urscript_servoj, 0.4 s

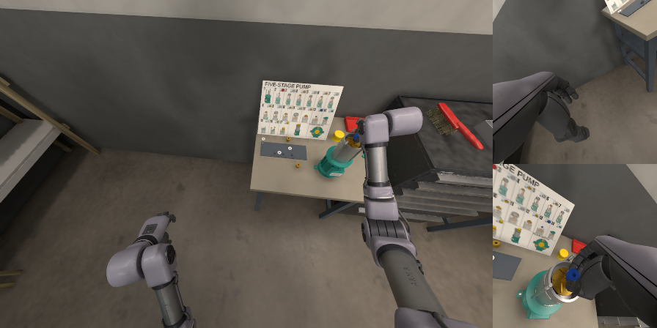R joints 33 31 90 12 -91 29, 581 -521 1039, 1 1 -100, 83 -56 0, 18, tips 14 30 124, 22 63 125, 5 61 124, -12 42 56, -27 39 52. L joints -15 -8 140 -7 -88 -9, 346 262 915, -1 6 -100, -100 2 1, 59, tips 15 -10 125, 24 -84 126, 5 -84 125, -14 -85 122, -36 -84 109. Torso joints 478. Base. Camera 225 -9 1574, 48 -7 -87, -14 -99 0
servoj([0.5691, 0.5489, 1.5795, 0.2076, -1.5863, 0.5024]) # right
rq_move(208) # right
set_thumb([0.014, 0.030, 0.124]) # right
set_index([0.022, 0.063, 0.125]) # right
set_middle([0.005, 0.061, 0.124]) # right
set_ring([-0.012, 0.042, 0.056]) # right
set_little([-0.027, 0.039, 0.052]) # right
servoj([-0.2607, -0.1367, 2.4430, -0.1195, -1.5413, -0.1539]) # left
rq_move(97) # left
set_thumb([0.015, -0.010, 0.125]) # left
set_index([0.024, -0.084, 0.126]) # left
set_middle([0.005, -0.084, 0.125]) # left
set_ring([-0.014, -0.085, 0.122]) # left
set_little([-0.036, -0.084, 0.109]) # left
set_torso([0.478])
set_base([0.000, 0.000, 0.0000])

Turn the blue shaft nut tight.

servoj([0.8114, 0.3072, 1.1754, -0.4316, -1.8207, 1.1815]) # right
rq_move(247) # right
set_thumb([0.018, 0.049, 0.118]) # right
set_index([0.021, 0.052, 0.122]) # right
set_middle([0.005, 0.056, 0.122]) # right
set_ring([-0.012, 0.043, 0.056]) # right
set_little([-0.027, 0.040, 0.051]) # right
servoj([-0.2588, -0.1392, 2.4419, -0.1195, -1.5414, -0.1548]) # left
rq_move(96) # left
set_thumb([0.015, -0.009, 0.125]) # left
set_base([0.000, 0.000, 0.0002])
